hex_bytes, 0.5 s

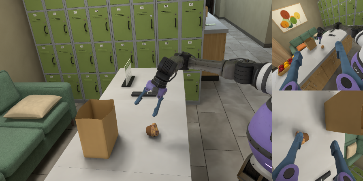R 8 491 843, -49 87 -7, -77 -39 51, 84. L 439 195 467, -68 17 72, 73 9 67, 100. Camera 656, -3 43 90, 100 8 0

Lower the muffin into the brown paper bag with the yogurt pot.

7B274083F7197383A01D0800800800800800800000
